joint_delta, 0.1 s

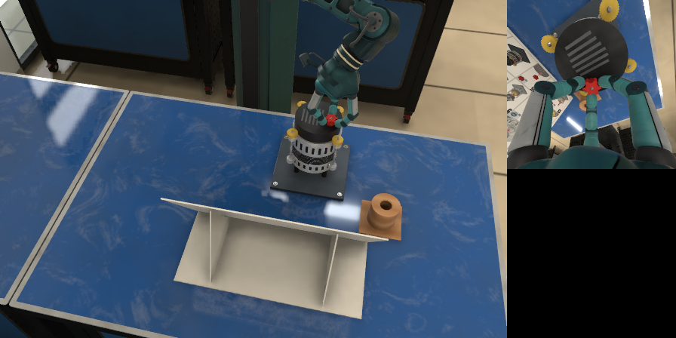R joints -99 64 22 -37 -102 -69, 55 557 212, 0 0 -100, -97 26 0, 24, tips 0 -21 151, 19 11 152, -17 10 151. Torso joints 774. Base. Camera 614 1116 981, -33 -53 -78, -84 54 -1

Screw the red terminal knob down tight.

R499461584486496429502t500498500i501501500m499500500 B500500500
